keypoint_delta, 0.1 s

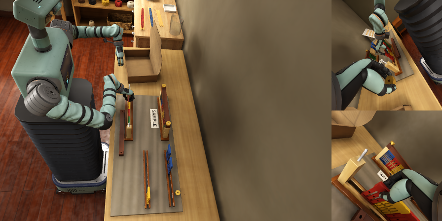R -79 1122 946, 5 100 -2, 99 -5 10, 5, tips 13 30 104, 20 47 105, 6 47 105. L -165 1028 1181, 0 100 0, -43 0 90, 20, tips 13 -23 104, 20 -54 105, 6 -55 105. Base. Camera 2058, 11 78 62, 99 -14 0

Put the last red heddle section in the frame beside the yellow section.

R500508501495500499504500500t499499500i500501500m498501500 L501500501507501487494501514t501484496i499507498m500507497 B500500500
